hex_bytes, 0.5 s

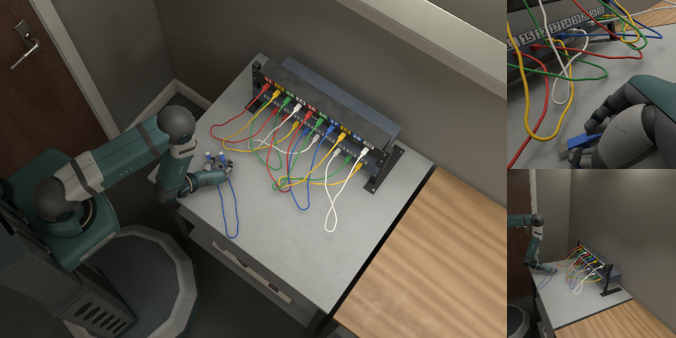R -123 1668 725, 25 53 81, 96 -1 -30, 14, tips 16 27 124, 15 68 126, 6 43 74. Base. Camera 2480, -1 92 38, 100 1 0

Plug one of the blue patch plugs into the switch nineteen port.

8077E7820800800800D467E87EF7FA7F97F07FF800800800800800800
